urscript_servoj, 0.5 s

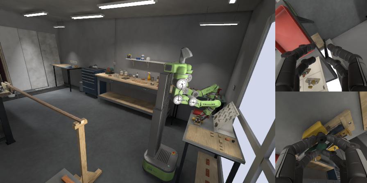R joints -36 -1 72 20 147 136 -66, 368 104 55, -39 8 -92, -55 -82 16, 19, tips 18 -17 147, 18 19 147, -18 8 143, -18 -9 144. L joints 38 0 61 55 111 158 -49, 441 476 135, 0 0 -100, 54 84 -1, 26, tips 18 21 146, 18 -21 147, -18 -21 147, -18 21 147. Torso joints 802. Base. Camera 278 -1432 766, -44 84 -32, 87 49 8
servoj([-0.6307, -0.0173, 1.2613, 0.3551, 2.5590, 2.3753, -1.1549]) # right
rq_move(216) # right
set_thumb([0.018, -0.017, 0.147]) # right
set_index([0.018, 0.019, 0.147]) # right
set_middle([-0.018, 0.008, 0.143]) # right
set_ring([-0.018, -0.009, 0.144]) # right
servoj([0.6565, -0.0024, 1.0730, 0.9582, 1.9448, 2.7551, -0.8593]) # left
rq_move(203) # left
set_thumb([0.018, 0.021, 0.146]) # left
set_index([0.018, -0.021, 0.147]) # left
set_middle([-0.018, -0.021, 0.147]) # left
set_ring([-0.018, 0.021, 0.147]) # left
set_torso([0.802])
set_base([0.000, 0.000, 0.0000])

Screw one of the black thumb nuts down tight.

servoj([-0.6354, -0.0856, 1.1276, 0.6794, 2.5581, 2.3393, -0.0786]) # right
rq_move(247) # right
set_thumb([0.018, -0.009, 0.144]) # right
set_index([0.018, 0.008, 0.143]) # right
set_middle([-0.018, 0.006, 0.143]) # right
set_ring([-0.018, -0.007, 0.143]) # right
servoj([0.6567, -0.0036, 1.0744, 0.9584, 1.9445, 2.7555, -0.8600]) # left
set_base([0.000, 0.000, -0.0001])
